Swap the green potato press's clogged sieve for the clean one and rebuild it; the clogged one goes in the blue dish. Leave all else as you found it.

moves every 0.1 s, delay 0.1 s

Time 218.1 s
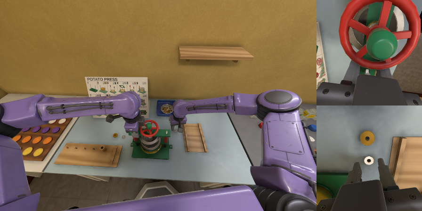C549 R529659338500600500599500516038e594564304 L473622312500600500495500400035e394554284 E494549

L500498500
hold
L500499500
L500502500
L500504500
L500505500
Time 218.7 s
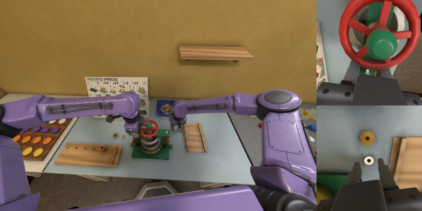C549 R529659338500600500599500516038e594564304 L472622312500600500495500400035e394555284 E494549

hold
L500502499
L500501499500500500517
hold
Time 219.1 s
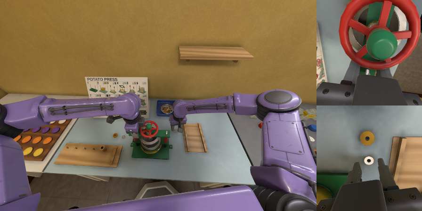C549 R529659338500600500599500516038e594564304 L472624312500600500495500400041e394556284 E494549

hold
hold
L500496500
L500489500
L499478501
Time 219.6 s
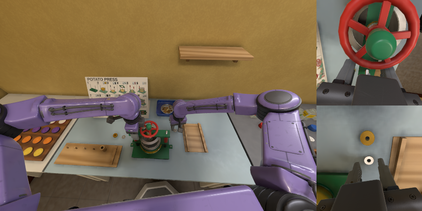C549 R529659338500600500599500516038e594564304 L472624312500600500495500400052e394556284 E494549

L497468501500499500500
L490467503500495500500
L480476506500489500500e487491485
L469487510500483500500
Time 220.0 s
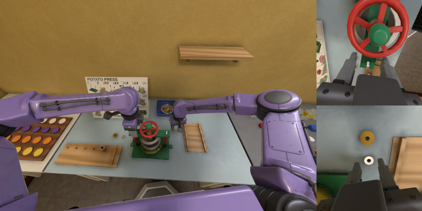C549 R528659338500600500599500516038e594564304 L471614313500600500497500400052e392550281 E494549

L461495513500478500500
L457499514500476500500
L458502514500476500500
L462507512500476500500e481508482
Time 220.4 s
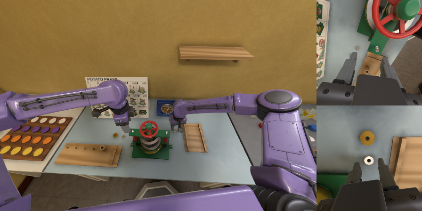C549 R529659338500600500599500516038e594564304 L461612316500600501517500401052e387550276 E494549

L467513512500476500500
L473520510500475500486
L479526509499475500500
L485531508500476500500
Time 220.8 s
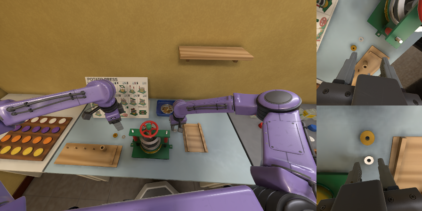C549 R529659338500600500599500516038e594564304 L449616320501600500543500410050e381553271 E494549

L490536507500476500500
L493539506500476500500e500513505
L495541505500476500500e501516507
L495542505500476500500
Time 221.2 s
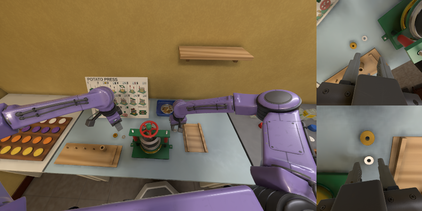C549 R529659338500600500599500516038e594564304 L445626323501600500566500425038e380556271 E494549

L495542505500476500500
L495542505500475500500
L496542504500475500500
L496542504500476500500e505514509
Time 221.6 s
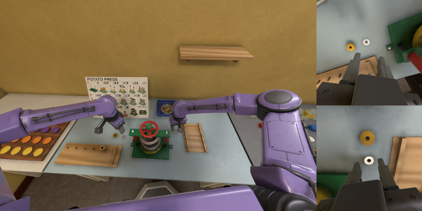C549 R529659338500600500599500516038e594564304 L444640324500600500584499445038e381560273 E494549

L496541504501477500500e504516508
L496537504501481500500e505515508
L498531502501488500500e503514506
L499522501500494500500
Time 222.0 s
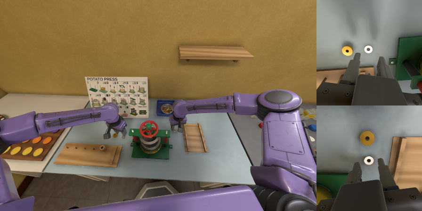C549 R529659338500600500599500516038e594563304 L442654326500600500596500471038e383566277 E494549

L500513500
hold
hold
hold
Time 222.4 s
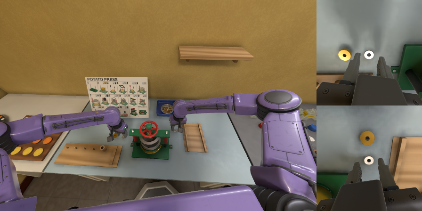C549 R529659338500600500599500516038e594564304 L442659326500600500597500474038e384568278 E494549

hold
R499504499 L500505500
R499508499 L500510500
R499514499 L500515499
R499516500 L500515499
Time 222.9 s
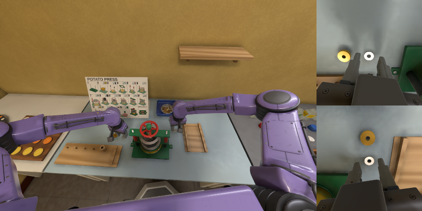C549 R528661338500600500599500516038e594564305 L442661326500600500597500474038e384568278 E494549

R499514500 L500513499
R499510500 L500509500
L500505500
hold
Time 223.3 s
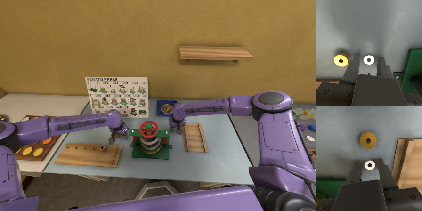C549 R528665338500600500599500516038e592566305 L442665326500600500597500474038e385570279 E494549

hold
R501500500500501500462 L500500500500500500462
hold
hold
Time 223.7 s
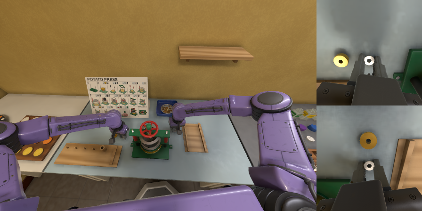C549 R528665338500600500599500515021e592566306 L442666326500600500597500474021e385570279 E494549

hold
R500499500 L500498500
R500493500 L500491500
R500484499e506493496 L501481499
R499468497e510486493 L502463498
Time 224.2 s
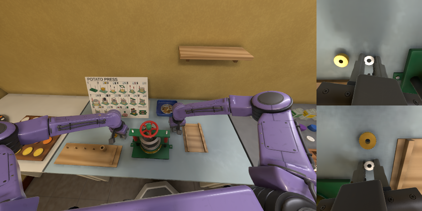C549 R528665338500600500599500515021e593565305 L442664326500600500597500474021e385569278 E494549

R499455494e512479490 L503448496e492478488
R499443491e513472487 L505435495e491473486
R499438488e513469485 L505430493e493471485
R499435486e513469483 L506428493e495469485
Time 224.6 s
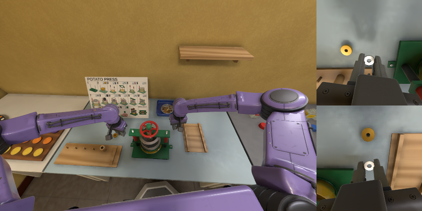C549 R528653336500600500599500515021e595560303 L443651325501600500597500474021e383563275 E494549

R498435485e512469482 L507427492e498468486
R499435485e510470482 L507427492e500469486
R498435484e508471482 L510428491e502469488
R496436483 L519434487e508468493
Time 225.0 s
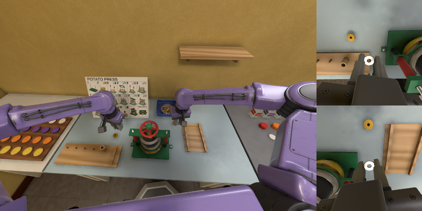C549 R528629331500600501599500515021e600548296 L445625323500600500597500474021e381551269 E494549

R492439480 L532444483500500500500e515468500
R482448473 L546461479e523470509
R472461465 L554478477e529475516
R462476460 L549491480
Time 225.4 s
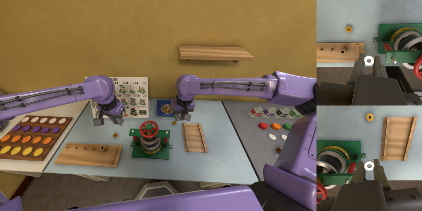C549 R525612326500600500599500515021e601541292 L453608318500600501597500474021e385544270 E494549

R459489460 L537498484
R464496467 L521500491
R473500476
R484500486500500501500 L503500499
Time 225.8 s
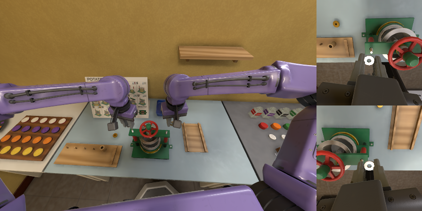C549 R513606313501600500599499515021e592533292 L466606312500600500597500474021e393538274 E494549

hold
hold
hold
hold
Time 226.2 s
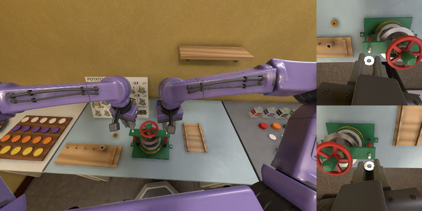C549 R509606310500600500599500515021e589531293 L467606312500600500597500474021e393538274 E494549

hold
L500500500
R500501500 L500501500
R500506500 L501506500
R500513500e500507506 L500513500
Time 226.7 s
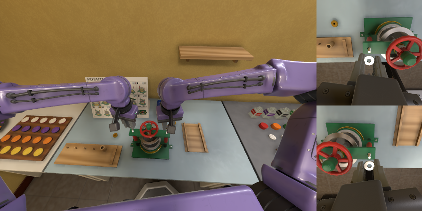C549 R509606310500600500599500515021e589532293 L467606312500600500597500474021e393538274 E494549

R500518500 L500518500
R501520500 L500520500500500501500
R501518500 L500518500e501509507
R501515500500499500500 L500516500
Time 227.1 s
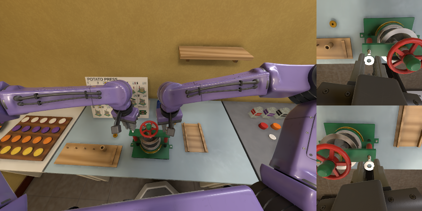C549 R510612310500600500599500515021e589534295 L468612312500600500597500474021e394540276 E494549

R500513499 L500513499
R500513499 L500513499
R500514498 L500514499
R500515498 L500515498
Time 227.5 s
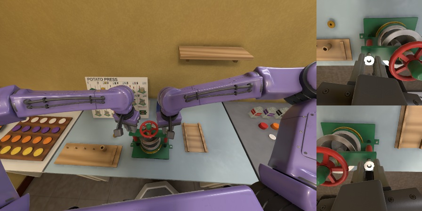C549 R510616310500600500599500516021e588536296 L467616312499600500597501474021e393542277 E494549

R500513498 L500513498
R500510499 L500510499
R500505501e500506503 L500506500
R500502502 L500503502
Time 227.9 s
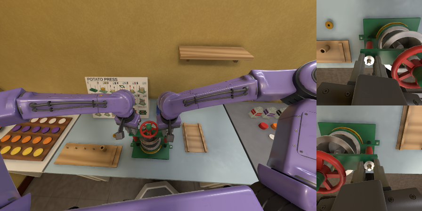C549 R510620309500600500599500516021e588537297 L467620312500600501597501474021e394543278 E494549

R500501504 L501501503
L501501504
R501501503 L499501503
R503501501 L497501501
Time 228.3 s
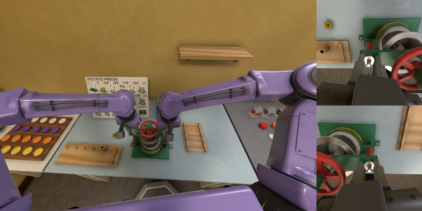C549 R510620311500600500599500516021e588538298 L468621313499600500597501474021e394544279 E494549

R502501500 L497501500
R501501500 L499501499
R499501499 L501501499
R497501499 L503501498
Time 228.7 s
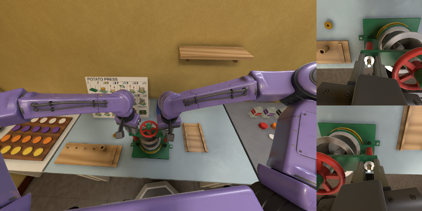C549 R510620310499600500599501516021e588538298 L467621312500600500597500474021e394543279 E494549

R496501499
R497501500500500500515 L503501499500500500515
hold
L501500500
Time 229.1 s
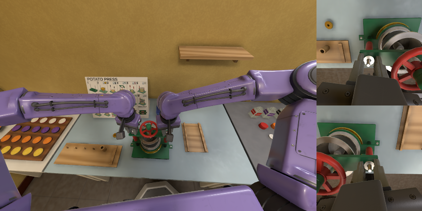C549 R509621310500600500599500516036e586537298 L468621312499600500597501474036e394543279 E494549

hold
hold
hold
R501492500 L500492500
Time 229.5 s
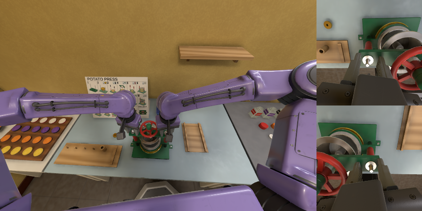C549 R509621310500600500599500516036e587537298 L468621312500600500597501474036e395543279 E494549

R502484501 L497485501e496497495
R508475509 L489475504e490495489
R516472518 L477472507e484497483
R526478533 L462477513e475503477
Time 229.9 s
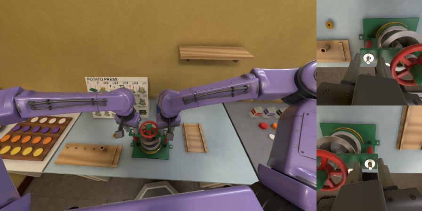C549 R510616311500600500599500516036e590535295 L467616313500600500597500474036e392542276 E494549

R533489545 L449488518e471511475
R536502553 L441501521
R535512556e516522503 L439512522
R530526552e509526509 L445527519
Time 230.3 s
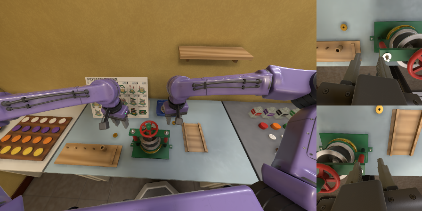C549 R518612323499600500599500516036e595538294 L453611317500600501597500474036e385545270 E494549

R522540546500500500510e502529514 L455540516500500500510
R514553537e494529518 L466553513
R507560532e489530520 L474560512
R503564528e487531520 L479564510500500501500
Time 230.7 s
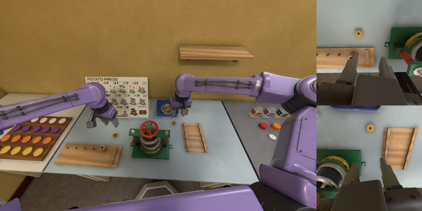C549 R527624340499600499599501516046e596549299 L437624324500600500597500474046e377555266 E494549

R501564526e486533519 L481564509
R501563524e484534518 L483562508
R500560522501500500500e484534516 L485559508
R500550516 L489548506
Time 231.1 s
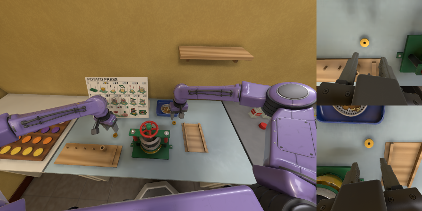C549 R528642347500600499599500516046e593557303 L431643326500600500597500474046e377562268 E494549

R499537510 L493535504
R499522504 L497520501
hold
hold
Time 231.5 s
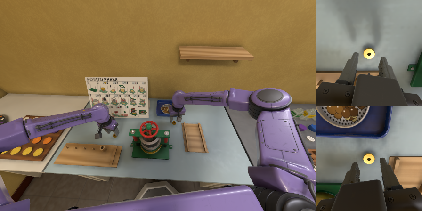C549 R528656351500600500599500516046e589565307 L428656328500600500597500474046e378567270 E494549

hold
hold
hold
R500506500 L500506500
R500513499 L500513500
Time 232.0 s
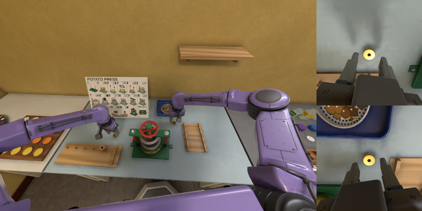C549 R528657352500600500599500516046e589565307 L428657328500600500597500474046e378567270 E494549

R499521499 L500521500
R499523500 L500523500
R499520500 L500520500e503511505
R500514500 L500514500
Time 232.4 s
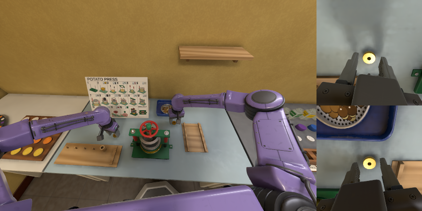C549 R528663351500600500599500516046e587568308 L428663328500600500597500474046e379569272 E494549

hold
hold
hold
L500500500
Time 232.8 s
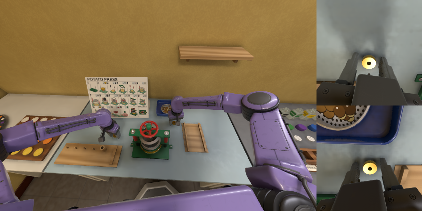C549 R528666352500600500599500516046e587569308 L428665328500600500597500474046e379571272 E494549

R500500500500500500460 L500500500500500500460
R500500500500500500460 L500500500500500500460
R500500500500500500460 L500500500500500500460
R500500500500500500490 L500500500500500500490
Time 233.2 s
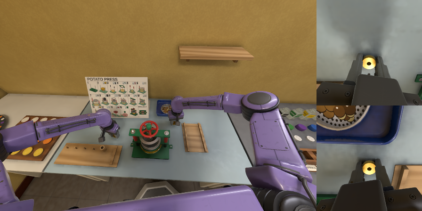C549 R528666352500600500599500516027e587569308 L428666328500600500597500474029e379571272 E494549

R500495500500500500490 L500495500500500500490
R501487500500500500490e504495498 L500488500500500500490
R500472497500503500500e509487495 L502473499500498500500
R500456492500507500500e512476492 L505457497500494500500
R500442487500512500500e514467489 L509442495500489500500
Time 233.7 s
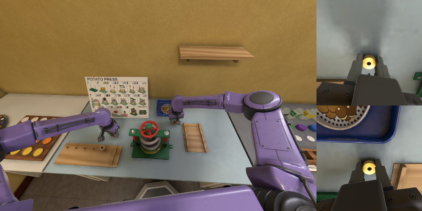C549 R528661351500600500599500514027e589565307 L428661328500600500597500475029e378568270 E494549

R499434482500515500500e514461486 L512434493500484500500
R499431479500518500500e514460483 L515431492499481500500
R499430477499520500500e513460481 L516430492499480500500
R499430477499521500500e511460479 L517430491499480500500
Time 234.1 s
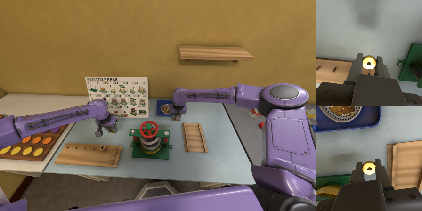C549 R527640346499600501600501498027e594553302 L432640326500600501600500492029e377559267 E494549

R499430476499521499500e509461478 L517430491499480500500
R496433473499521499500e506462477 L520432490500479500500
R491437468499522499500e502462477 L527437488500477500500
R483449461499523500500e496463479 L537449485500476500500
